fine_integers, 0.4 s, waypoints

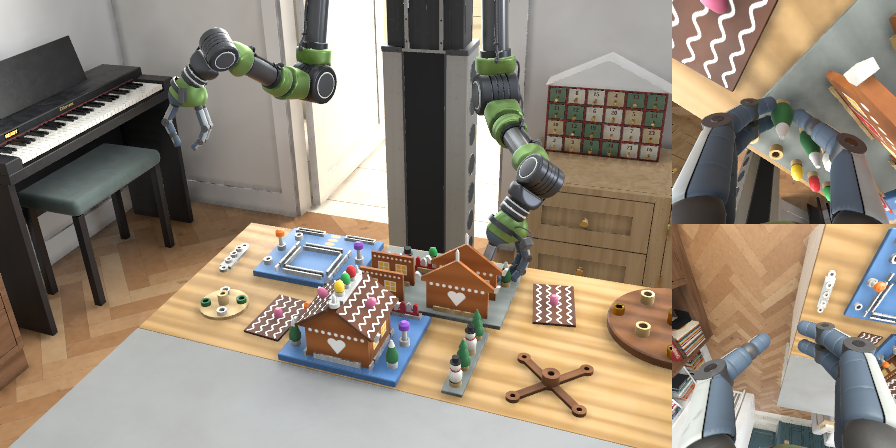R 499 -407 292, 19 -8 -98, -23 96 -13, 29, tips 0 -24 145, 12 23 146, -12 23 146. L 452 351 40, 0 0 -100, 64 -77 0, 18, tips 0 18 146, 12 -17 147, -12 -17 147. Base. Camera 1863 635 951, -79 -39 -48, -41 91 -7
49942,-40682,29175,-3635,29342,-1595,2935,0,-2392,14533,1151,2252,14606,-1151,2253,14606,45220,35128,4013,-29532,-10658,-47,1760,0,1787,14553,1152,-1665,14690,-1151,-1701,14661,0,0,0

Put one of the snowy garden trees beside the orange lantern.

49924,-40687,29218,-3580,29327,-1504,2979,0,-2417,14540,1152,2285,14615,-1151,2285,14615,45220,35128,5413,-29513,-10793,68,260,0,752,14190,1151,-755,14384,-1151,-783,14348,22,-1,0
